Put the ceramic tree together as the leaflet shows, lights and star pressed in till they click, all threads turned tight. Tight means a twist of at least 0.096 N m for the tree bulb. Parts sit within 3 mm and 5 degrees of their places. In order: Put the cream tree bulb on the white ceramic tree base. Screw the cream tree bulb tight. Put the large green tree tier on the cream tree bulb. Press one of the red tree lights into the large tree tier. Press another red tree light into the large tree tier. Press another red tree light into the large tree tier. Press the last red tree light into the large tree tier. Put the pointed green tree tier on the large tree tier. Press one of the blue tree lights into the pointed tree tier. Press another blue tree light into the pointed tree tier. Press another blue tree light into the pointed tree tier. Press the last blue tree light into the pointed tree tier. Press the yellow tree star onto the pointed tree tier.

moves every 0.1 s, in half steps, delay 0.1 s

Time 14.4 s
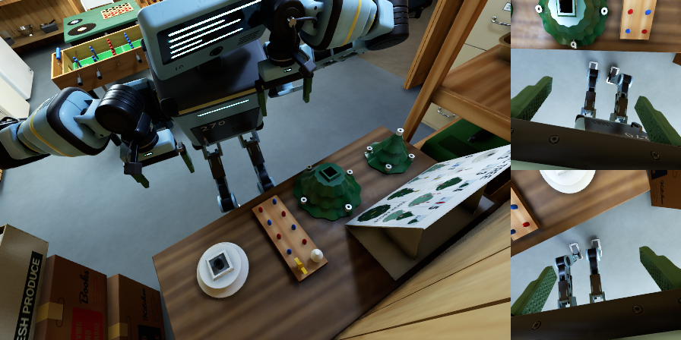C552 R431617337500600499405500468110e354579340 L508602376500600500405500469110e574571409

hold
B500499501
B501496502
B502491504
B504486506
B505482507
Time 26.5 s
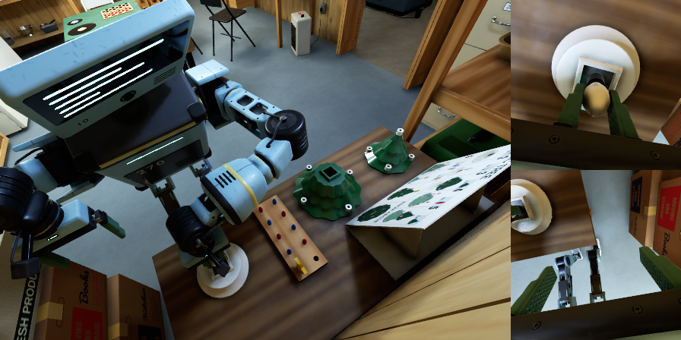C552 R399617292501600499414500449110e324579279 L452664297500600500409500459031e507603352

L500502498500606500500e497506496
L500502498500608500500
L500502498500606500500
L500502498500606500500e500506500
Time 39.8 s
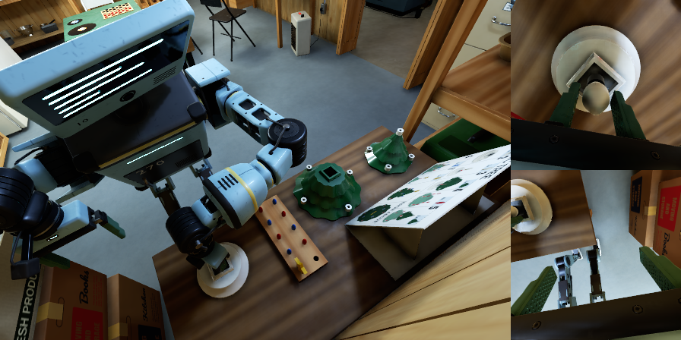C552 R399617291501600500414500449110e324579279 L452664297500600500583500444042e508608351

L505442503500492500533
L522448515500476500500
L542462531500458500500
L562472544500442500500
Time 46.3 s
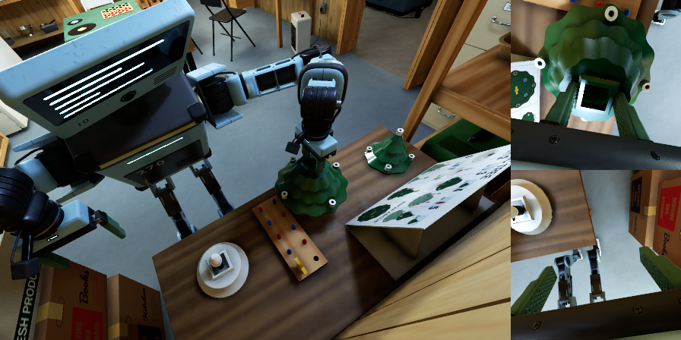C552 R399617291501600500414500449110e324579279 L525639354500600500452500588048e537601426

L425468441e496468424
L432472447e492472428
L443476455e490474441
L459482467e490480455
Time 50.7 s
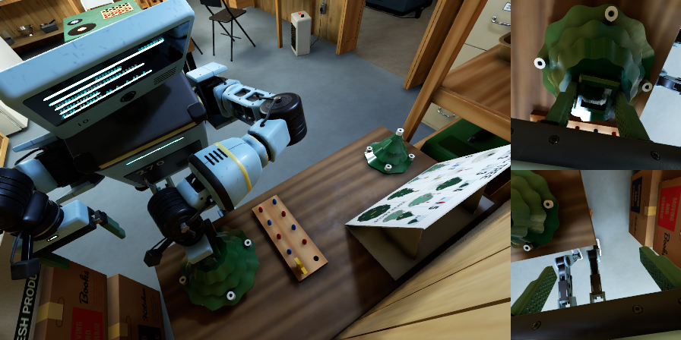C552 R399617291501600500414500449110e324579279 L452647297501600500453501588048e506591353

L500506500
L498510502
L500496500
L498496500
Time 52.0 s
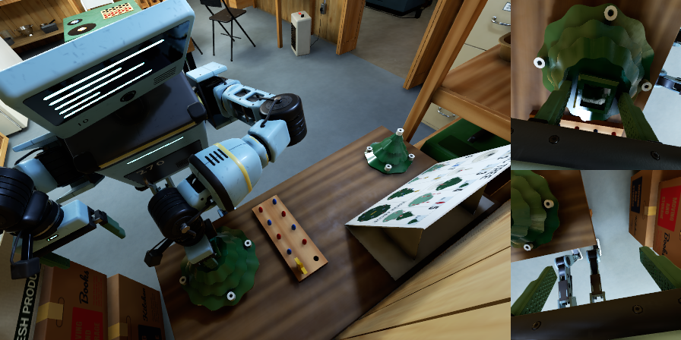C552 R399617291501600499414500449110e324579279 L452647297501600500453500588062e506592353

L500478500
L506464503500500500470
L522468511500502500500
L543484522
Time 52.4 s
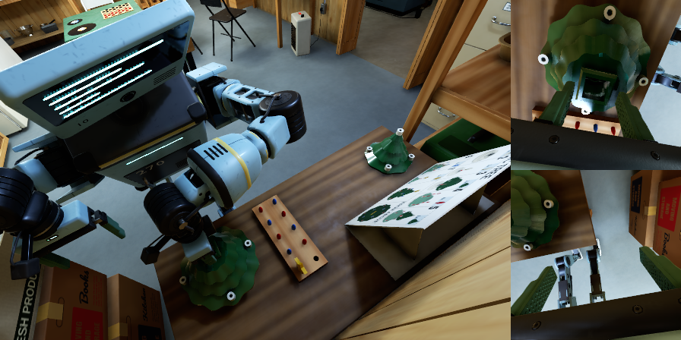C552 R399617291501600500414500449110e324579279 L452643297501600501453500588055e506590353

L569508533500502500500e553506547
L586526539500504502500e563514560
L590538542500504502500e563522566
L589546542500504500500
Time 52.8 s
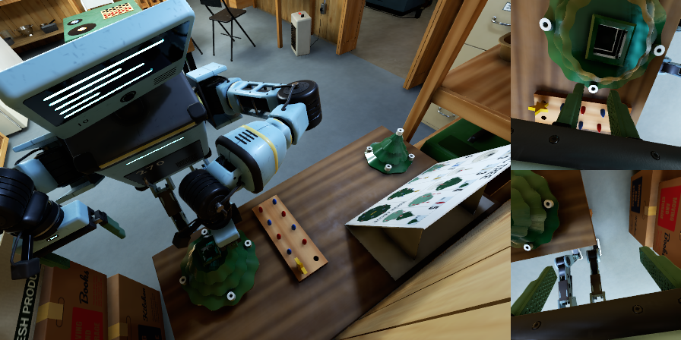C552 R399617291501600500414500449110e324579279 L466643303500600500455500589032e516591363

L588550541500504500500
L584552539500504500500
L580556536500504500500
L565556530500504500500e527526551
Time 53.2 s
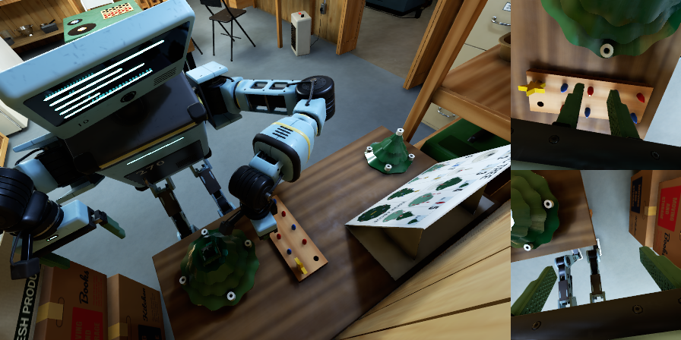C552 R399617291501600500414500449110e324579279 L488656313500600500459500591032e528598378

L539546519
L519532509
hold
L502504502
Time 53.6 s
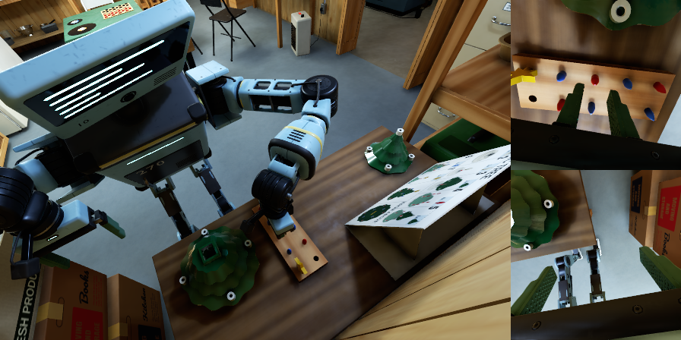C552 R399617291501600500414500449110e324579279 L496665317500600500460500592032e533603386

L500500500
hold
L500504498
L500518498
L498534498
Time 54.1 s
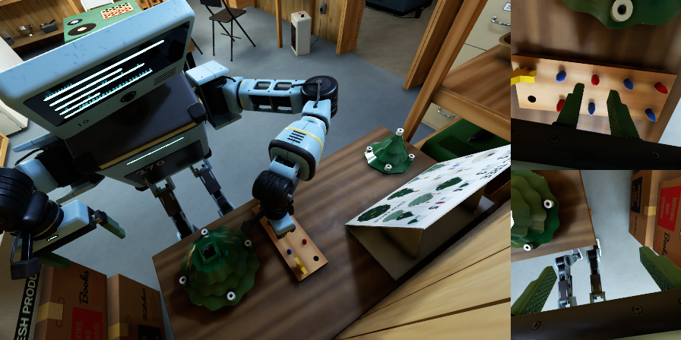C552 R399617291501600500414500449110e324579279 L496666317500600500460500592032e533604386

L498542498
L500544500
L502538500500502498500
L500528500
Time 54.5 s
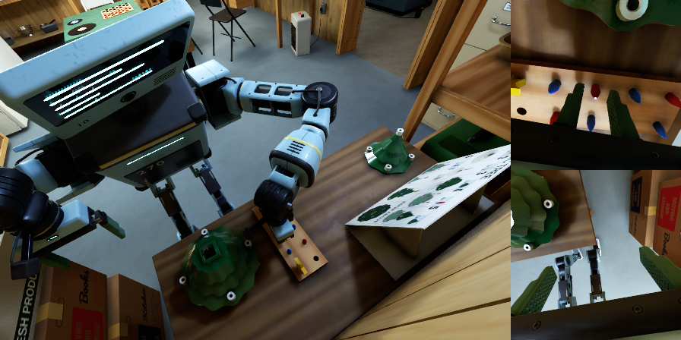C552 R399617291501600500414500449110e324579279 L496675317500600500460500592032e533608385

L500512500500500500500
hold
L500500500
L498500500500500500468
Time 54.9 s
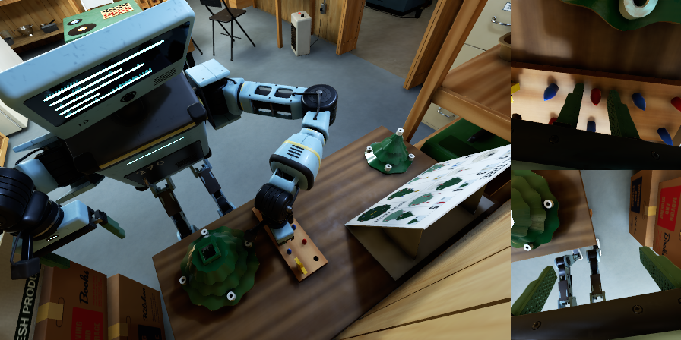C552 R399617291501600500414500449110e324579279 L496677317500600500460500592032e533610384

hold
L500500500
hold
hold
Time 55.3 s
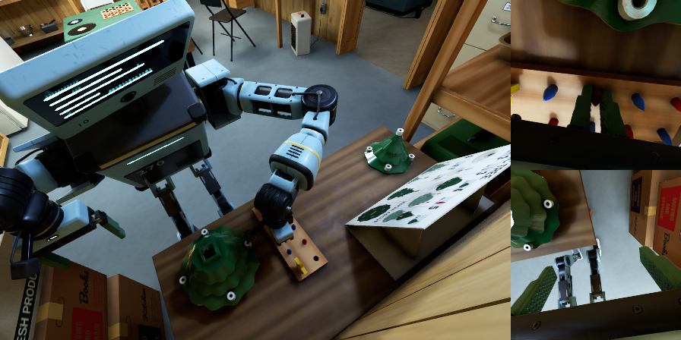C552 R399617291501600500414500449110e324579279 L496677317500600500460500592012e532610384

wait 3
L500482500e500486502
L498462498e501474504
L489442495500498500500
L477428491500496500500
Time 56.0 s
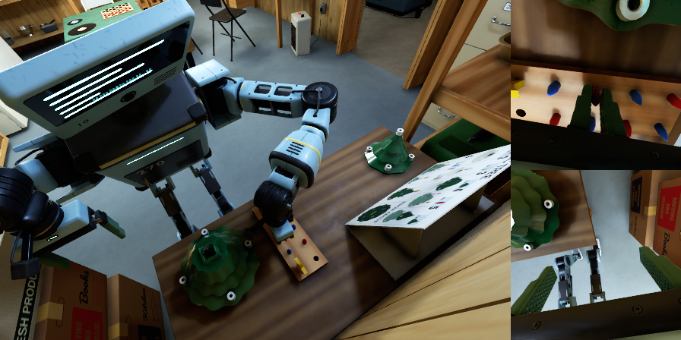C552 R399617291501600500414500449110e324579279 L496673317500600500460500592012e532607385

L453428480500494500500
L432438473500494500500
L425454468500494500500e464466442
L429470471500494500500
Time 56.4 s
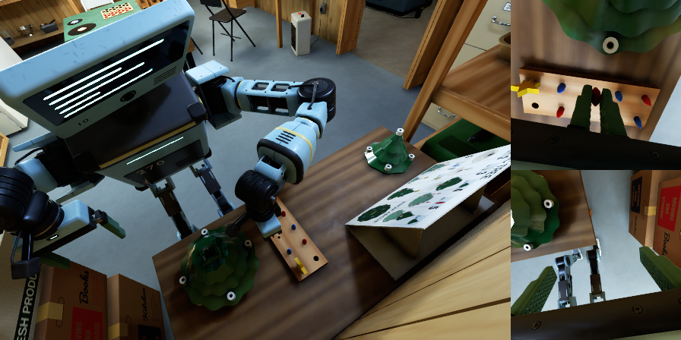C552 R399617292501600500414500449110e324579279 L488660314500600500457500590012e529601378

L451492480500496500500
L472510488
L489512493
hold
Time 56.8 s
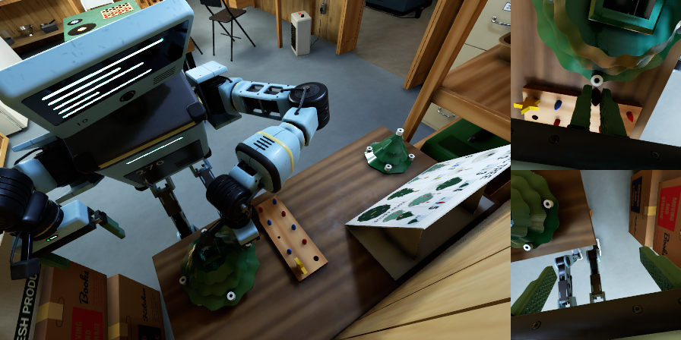C552 R399617291501600500414500449110e324579279 L475655308501600500454500589012e523598369

hold
L496510503500498500500
L494520503500498502500
L496522501499500504500
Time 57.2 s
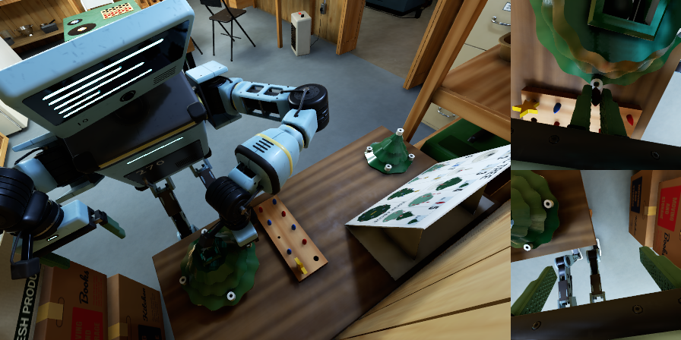C552 R399617291501600500414500449110e324579279 L474656308500600500454500589012e523598369

L500520498497500506500
L498520498
L494522499
L494520499
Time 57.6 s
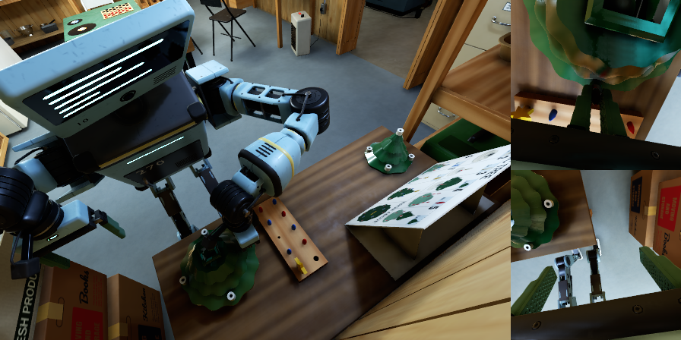C552 R399617292501600499414500449110e324579279 L474661308497600498453500588012e524601369

L494518499
L496516499
hold
hold
hold
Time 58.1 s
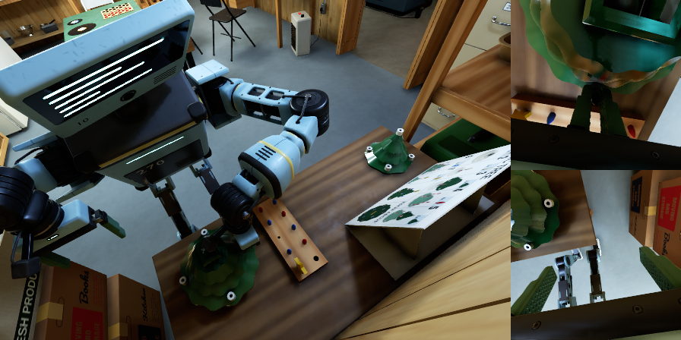C552 R399617292501600499414500449110e324579279 L473663308498600499453500588012e524602369

L498504500
L500500500500500502510
hold
L500498500
hold
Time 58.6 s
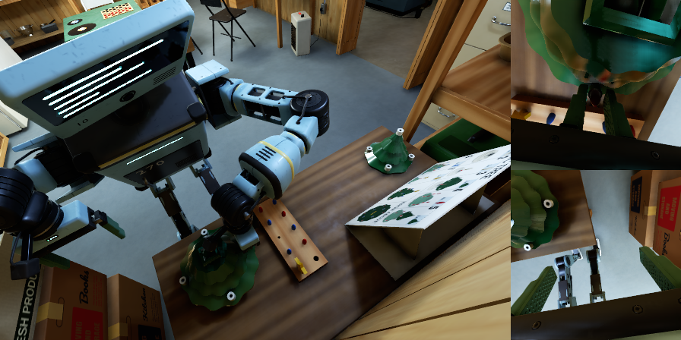C552 R399617291501600500414500449110e324579279 L473663308497600499453500588022e524603369

L502496502
L500482500
L500464502500500500510
L501452508500496500500e499468508
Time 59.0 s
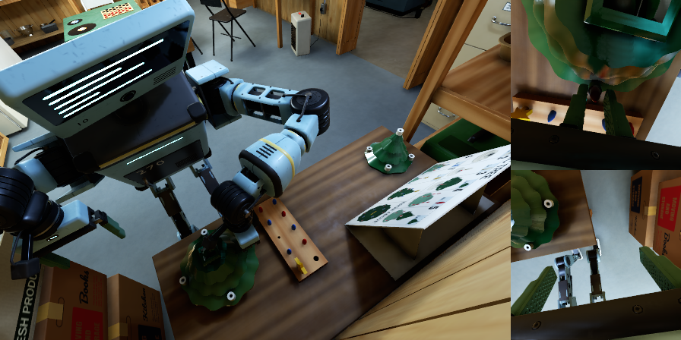C552 R399617291501600500414500449110e324579279 L473660308497600499453500588022e524602370

L505452520500488500500
L512470547502480498500
L520494574502474498500
L525514592502470498500
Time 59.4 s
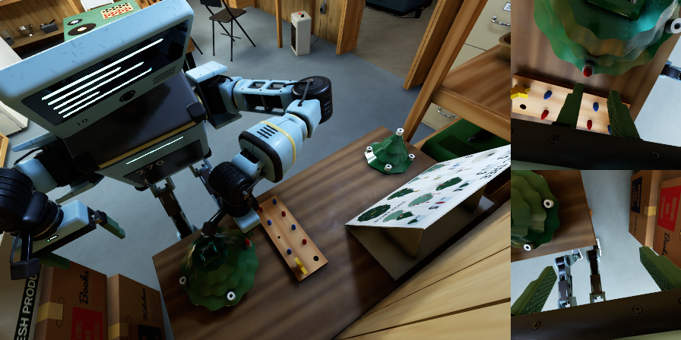C552 R399617291501600500414500449110e324578279 L475652316498600499443500582032e526596374

L525528595502468500500
L522540590502468500500
L519546578504470497500e522518562
L513544551504478499500e514514541
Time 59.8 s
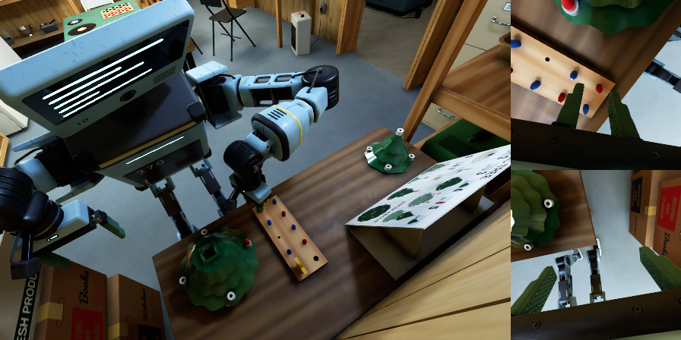C552 R399617291501600500414500449110e324578279 L481659336499600499425500566032e534599391

L507536525502486500500
L503520510
L500506502500498500500
hold
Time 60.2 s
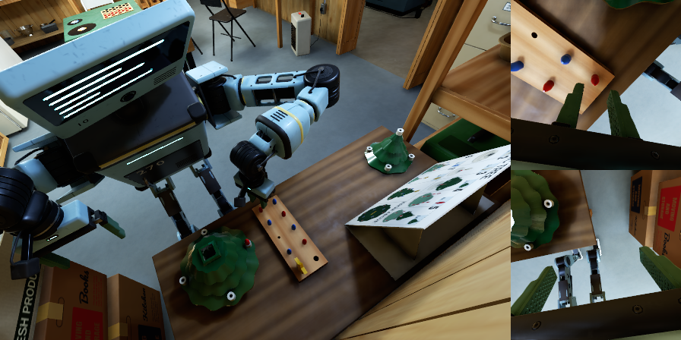C552 R399617291501600500414500449110e324579279 L482665341500600500419500559032e536602397

hold
L500514498
L500530498
L500540498
L500542498500502498500
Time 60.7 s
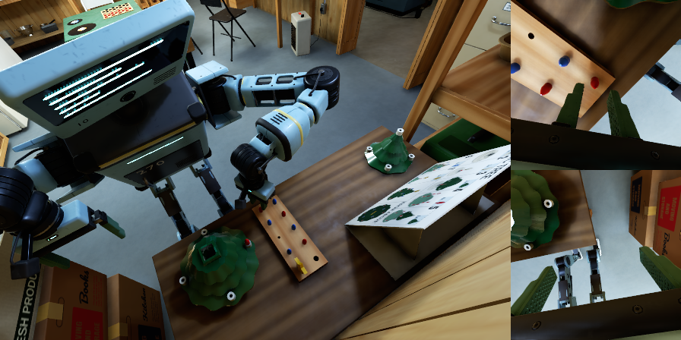C552 R399617291501600500414500449110e324579279 L482668341500600500419500559032e536604396

L500538500
L500530500500500500500
L502516500
hold
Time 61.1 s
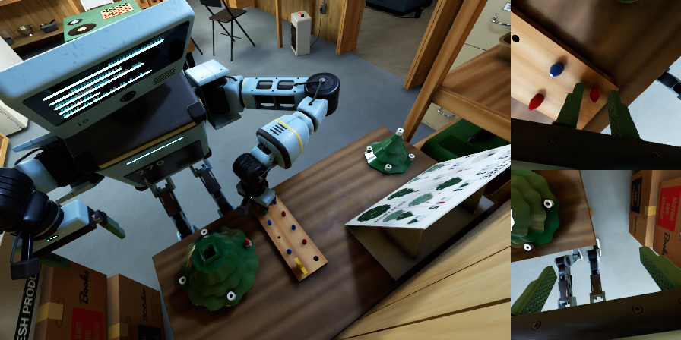C552 R399617291501600500414500449110e324579279 L482677341500600500420500560032e536608395

L500500500
L498500500500500500468
hold
L500500500
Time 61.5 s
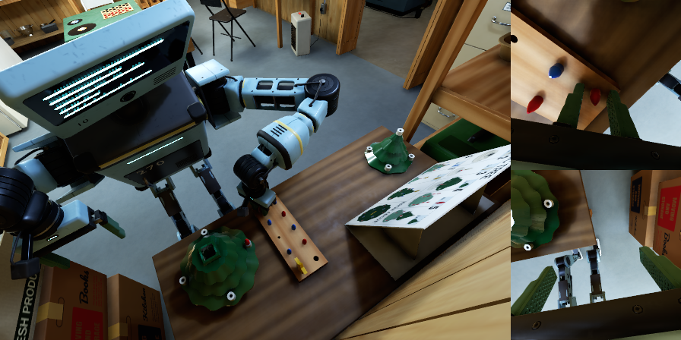C552 R399617291501600500414500449110e324579279 L482677341500600500420500560031e536609395

hold
hold
hold
L500484500
L500464498500498500500
